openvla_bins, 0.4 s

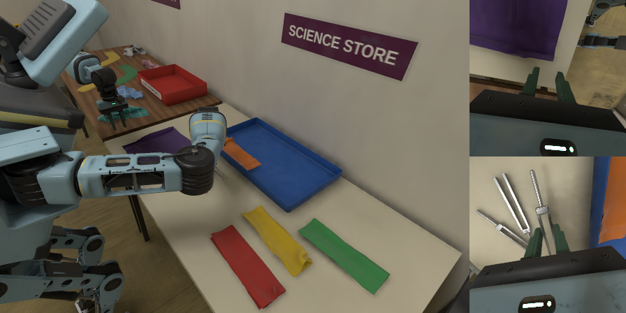R -93 27 1029, -2 78 62, 78 -38 50, 22. L -505 -134 1149, 6 85 52, -79 36 -49, 32. Base. Camera 714, 2 -79 -62

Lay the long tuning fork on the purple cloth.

91 108 137 129 127 129 41 128 128 128 128 128 128 75 128 128 128
